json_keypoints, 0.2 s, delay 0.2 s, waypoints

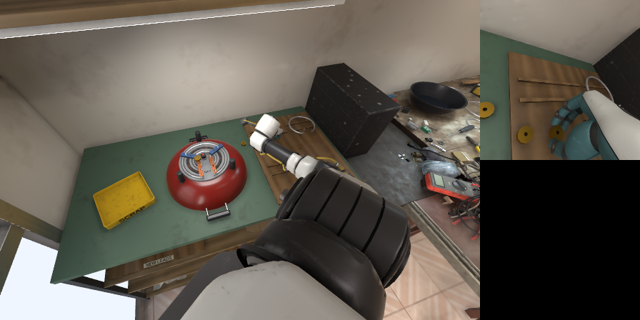R 353 -660 44, 0 0 -100, 27 -96 0, 17, tips 14 30 124, 24 62 125, 5 63 125, -10 43 56, -22 42 51. Base. Head -51 51. Camera 38 -66 732, 40 -49 -78, -78 -63 0
{"arm": {"points": [353.2, -660.4, 164.1, 348.0, -642.7, 44.1, 358.1, -678.2, 44.2], "thumb": [14.1, 30.4, 124.0], "index": [24.5, 61.6, 125.0], "middle": [5.4, 63.0, 124.6], "ring": [-10.0, 43.3, 55.8], "little": [-21.7, 41.6, 51.1]}, "base": [0.0, 0.0, 0.000], "head": [-0.890, 0.888]}

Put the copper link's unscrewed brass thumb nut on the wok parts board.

{"arm": {"points": [350.3, -664.3, 145.4, 347.9, -653.5, 25.5, 352.3, -675.0, 25.4], "thumb": [14.3, 40.4, 121.3], "index": [22.7, 56.5, 122.8], "middle": [5.3, 57.6, 122.5], "ring": [-10.2, 43.6, 55.5], "little": [-21.3, 41.6, 51.1]}, "base": [-0.1, 0.0, 0.000]}
